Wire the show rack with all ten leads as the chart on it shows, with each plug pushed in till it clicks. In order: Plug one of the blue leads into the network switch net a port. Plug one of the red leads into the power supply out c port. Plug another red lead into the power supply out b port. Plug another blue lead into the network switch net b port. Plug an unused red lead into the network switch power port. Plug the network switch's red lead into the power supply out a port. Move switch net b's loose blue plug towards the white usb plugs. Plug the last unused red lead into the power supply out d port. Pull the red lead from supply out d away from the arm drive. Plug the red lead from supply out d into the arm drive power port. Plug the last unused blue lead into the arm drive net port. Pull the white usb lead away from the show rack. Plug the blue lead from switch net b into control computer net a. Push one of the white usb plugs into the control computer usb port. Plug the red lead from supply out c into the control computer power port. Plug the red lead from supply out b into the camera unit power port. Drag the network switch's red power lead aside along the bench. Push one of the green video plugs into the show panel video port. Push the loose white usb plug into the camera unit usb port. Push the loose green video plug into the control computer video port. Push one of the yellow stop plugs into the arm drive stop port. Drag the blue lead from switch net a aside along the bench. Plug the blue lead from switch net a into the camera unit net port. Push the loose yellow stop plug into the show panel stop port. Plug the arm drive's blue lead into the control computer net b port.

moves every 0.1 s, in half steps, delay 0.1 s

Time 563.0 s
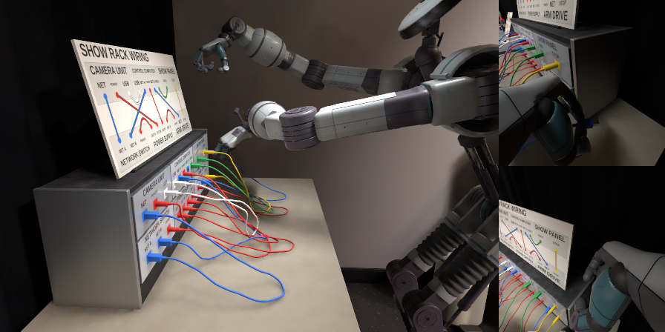C515 R463502606513588454403500474021t524529633i525587635m508554593e579503670 L468589604457587523546500589002t524459632i528429636m509443577e538540508

Lt504478489i504522485
Lt503482491i504518488m500500498
Lt503486494i503515491m500499497
Lt503489495i502512492m500500498
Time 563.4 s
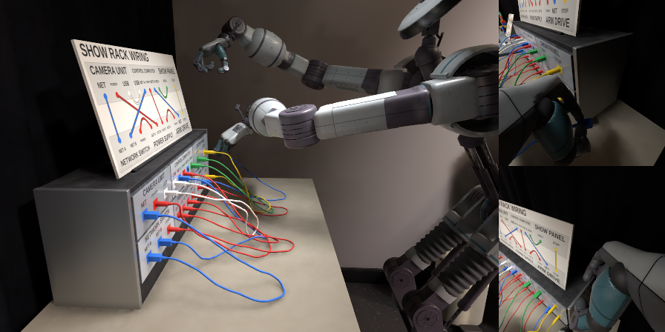C515 R463502606513588454403500474021t524529633i525587635m508554593e578503670 L469586604457587523546500589002t524459633i528429636m509444578e537539508

Li502512493m500500501
hold
hold
B495500500
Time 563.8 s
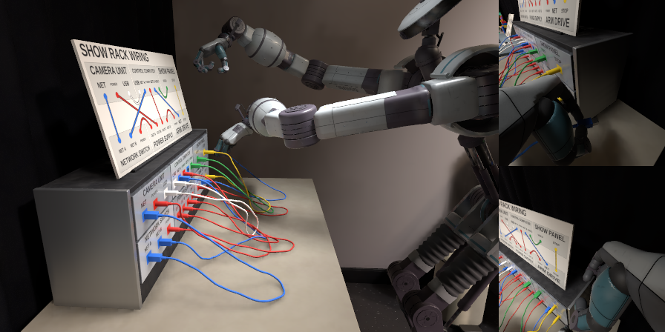C515 R463502606513588454403500474021t524529633i525587635m508554593e579503670 L469586604457587522546500589003t525459633i527429636m509443577e537539508

B484500499
B469501498
B455501497
B446501497
